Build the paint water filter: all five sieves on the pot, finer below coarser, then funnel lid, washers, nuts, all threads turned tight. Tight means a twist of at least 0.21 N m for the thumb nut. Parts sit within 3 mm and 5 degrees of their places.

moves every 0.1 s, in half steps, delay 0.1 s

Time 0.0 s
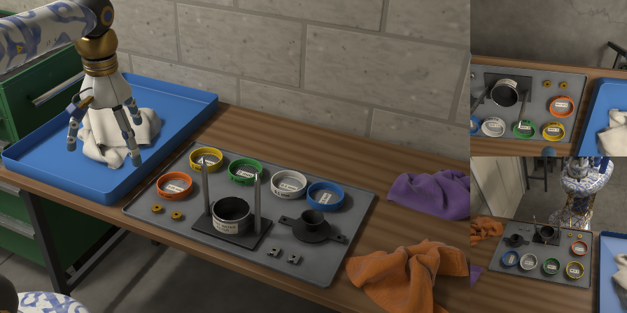C535 R438644465500600499439500579142t500418647i571541647m429541647e399581393

hold
B502500500
B509501500
B518502500
B527502500
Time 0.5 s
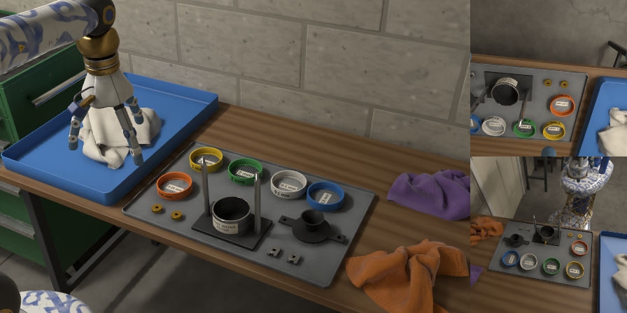C535 R439643466500600500439500579142t500418647i571541647m429541647e400581394

B534502500
B539503500
B543504501
B545504501
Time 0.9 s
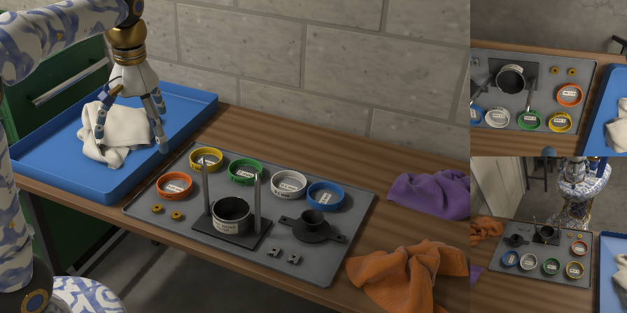C535 R450643476500600500439500579142t500418647i571541647m429541647e410581403

B545504500
B543503500
B539503500
B534503500
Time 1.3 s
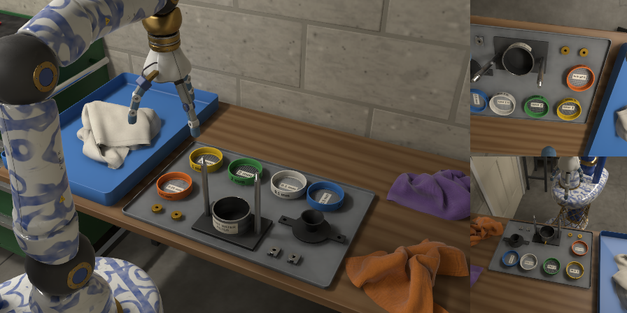C535 R464644489500600499439500579142t500418647i571541647m429541647e424581416

B526502500
B518501500
B510501500
hold
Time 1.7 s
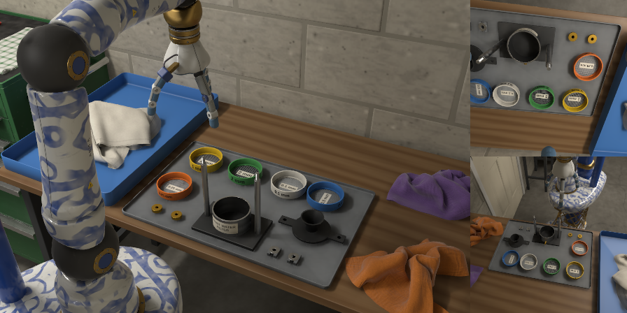C535 R472644496500600499439500579142t500418647i571541647m429541647e433581424

hold
hold
hold
hold
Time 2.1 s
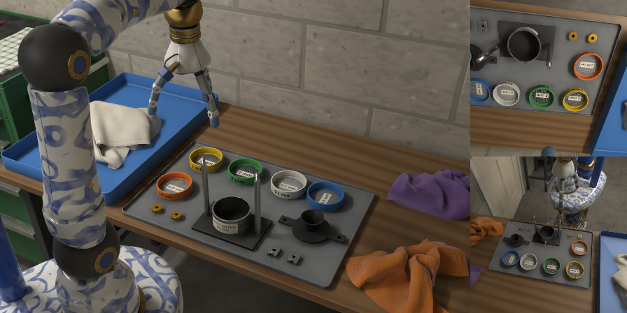C535 R472644496500600499439500579142t500418647i571541647m429541647e433581425

hold
R512514507500502500500t500503500i497499500m503499500
R527532517500506500500t500509500i493496500m507496500
R545552530500514500500t500512500i490494500m510494500
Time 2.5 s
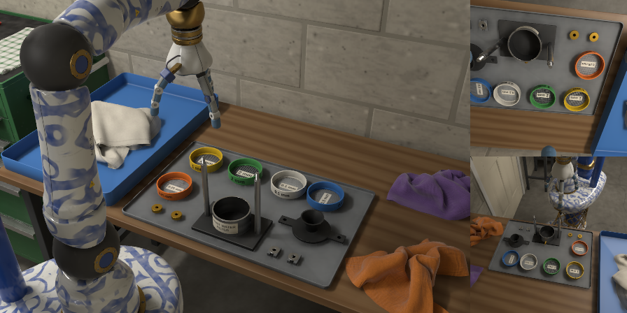C535 R473646497500600499440500580142t500420647i569540647m431540647e434581426

R555564537500524500500t500510500i491494500m509494500
R562572541500530500500t500507500i491495500m509495500
R564574542501534498500t500506500i497498500m503498500
R565576540501536498500t500505500i497498500m503498500
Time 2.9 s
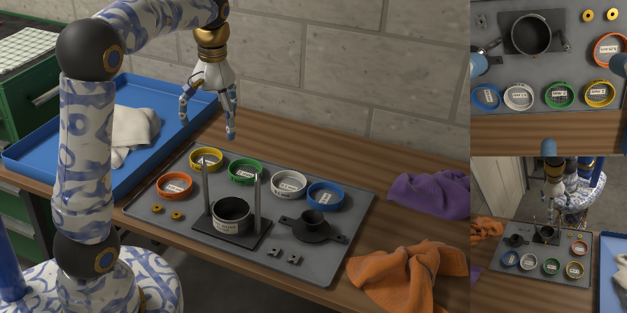C535 R485660505499600499455501589116t500433647i557533647m443533647e443584435

R564576542501538498500t500497500i496497500m504498500
R564576542501538498500t500507501i482490500m518490500
R565576540501538498500t500501500i499500500m501500500
R565576540501536498500t500509500i493496500m507496500
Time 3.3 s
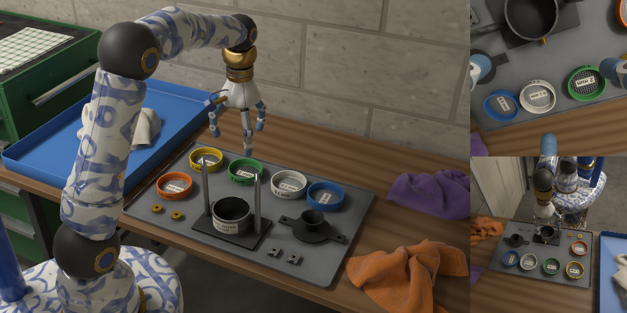C535 R499676514499600498481501598098t500438648i547527647m453527647e454590448

R565576543501536498500t500498499i508505499m492504499
R565576543501538498500m494503499
R564576542502538496500
R564576542504536497500
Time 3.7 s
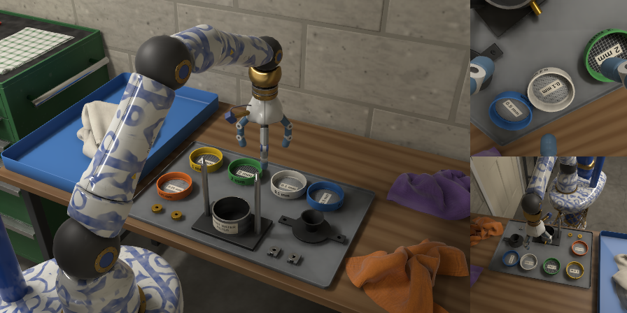C535 R512692523499600498508502600107t500438647i553531647m447530647e465601461

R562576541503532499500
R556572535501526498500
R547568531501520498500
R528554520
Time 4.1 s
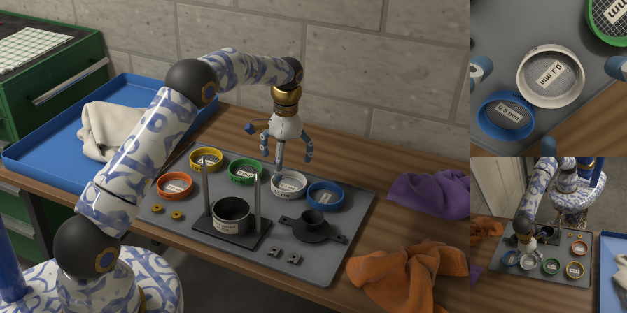C535 R525708531499600498530502595110t500437647i554532646m446531646e475617471

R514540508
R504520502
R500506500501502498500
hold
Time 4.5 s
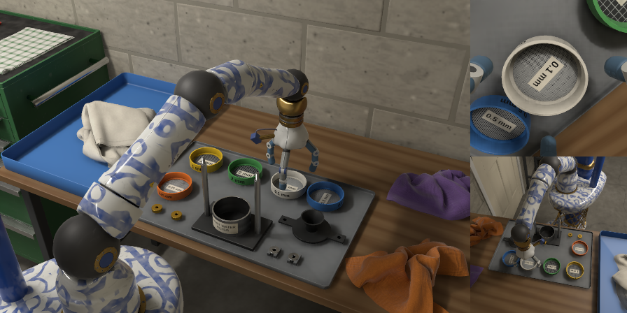C535 R527716532499600499532501595110t500437647i554532646m446531646e478625475

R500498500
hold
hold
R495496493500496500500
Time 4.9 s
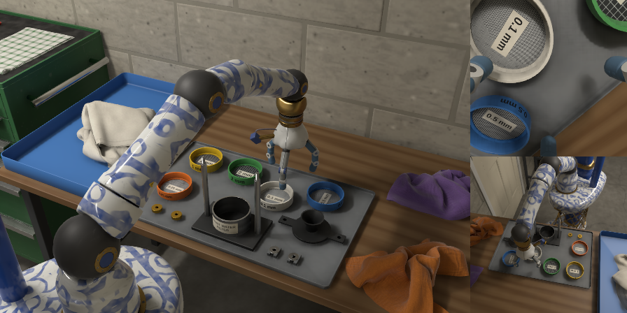C535 R527715532500600499533501594110t500437647i554532646m446531646e478624475

R490494485500494500500
R481494473500486500500
R471498461500476500500
R468498455500474500500
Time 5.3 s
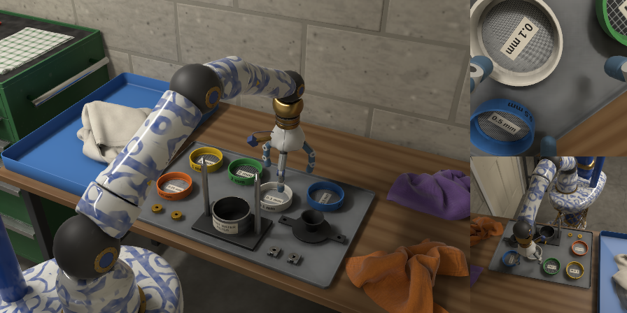C535 R524715528500600499525501597110t500437647i554532646m446531646e477620473

R469500458500478500500
R476502469
R486504481499496502500
R494504490
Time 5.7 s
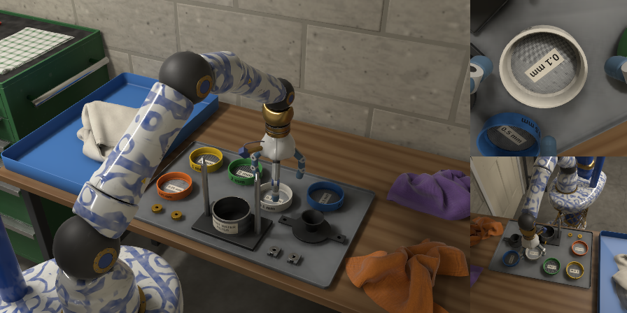C535 R518715521500600500513500599110t500437647i554532646m446531646e474611467

hold
hold
hold
R497514496
R495530493
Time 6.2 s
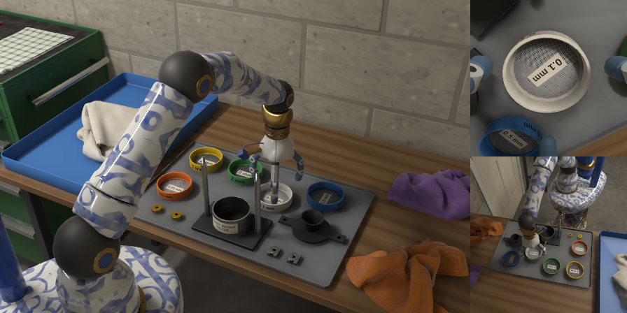C535 R518716520500600499512501599110t500437647i554532646m446531646e474611466

R496534495
R498528499t500505500i497498500m503499500
R500520500t500511500i492495500m508496500
R500512500t500512500i489494500m511494500
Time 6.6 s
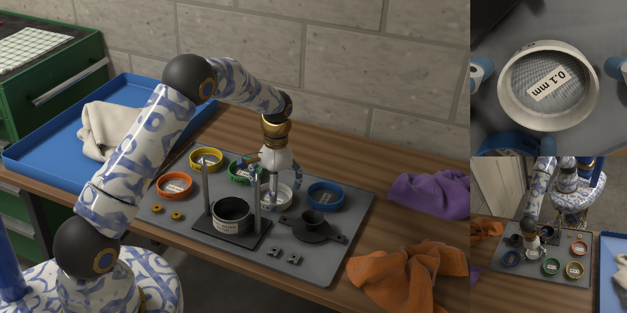C535 R517722519500600499512501599106t500440647i553531646m447531646e475613467

R500506500t500501500i497498500m503498500
Rt500503500i493496500m506496500
Rt500508499i487492499m512493499
Rt500512499i484491499m515491499
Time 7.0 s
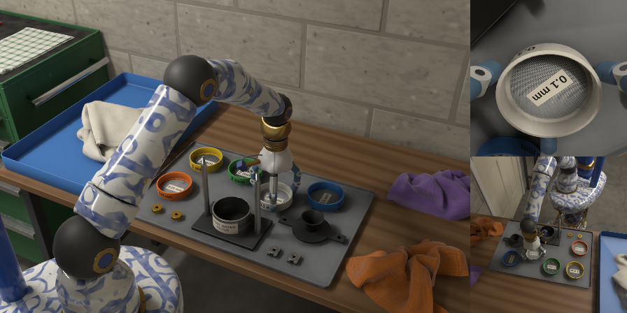C535 R517723519500600499512501599090t500446647i546527646m455526647e475614468

R501496498
R502482501
R504462502
R504436502500498500500
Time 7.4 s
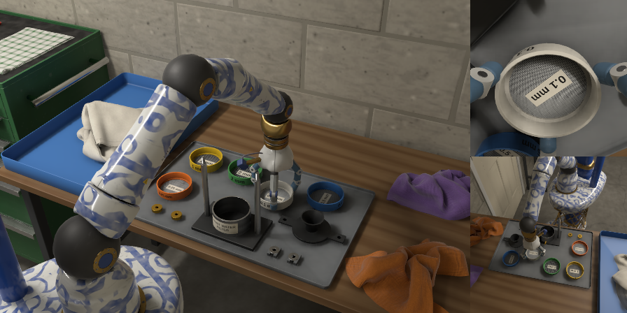C535 R517721519500600499512501599088t500447647i544526647m455525647e475613467

R504416502500494500500
R498402499500484500500
R490398492500474500500
R478400481500468500500
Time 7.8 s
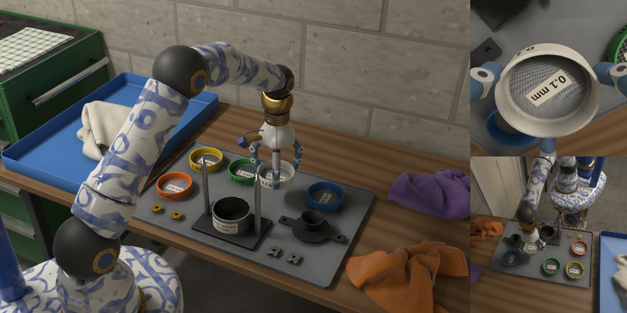C535 R518703519500600500504500600088t500447647i544526647m455525647e472607463

R468406471500466500500
R459416463499466502500
R448426458499464502500
R440434451499464502500
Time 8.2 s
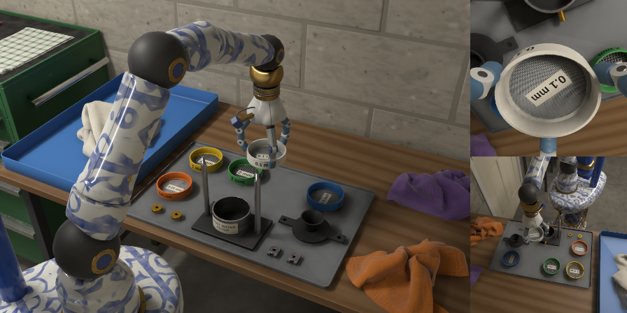C535 R510684513500600500479500598088t500447647i544526647m455525647e464596453

R434440445498464499500
R434446445497466501500
R439454448499470502500
R451478457499478502500
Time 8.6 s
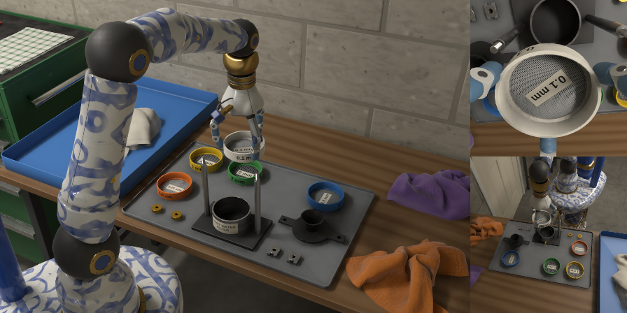C535 R497671502501600500455500589088t500447647i544526647m455525647e452587440

R461506467499486502500
R477544483
R492574493499498502500i487491499m514493499
R498594499
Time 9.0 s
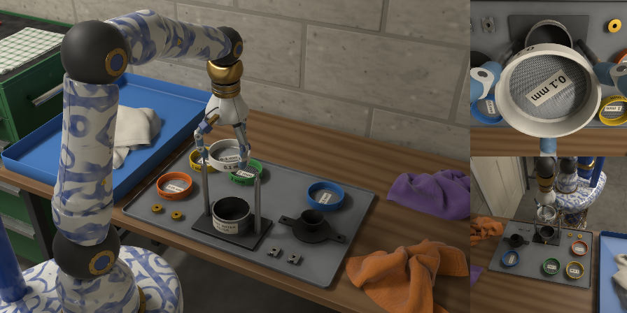C535 R490675496500600500447500585088t500447647i545526647m455525647e445584434

R500602500
R500598500
R500584500
R500564500
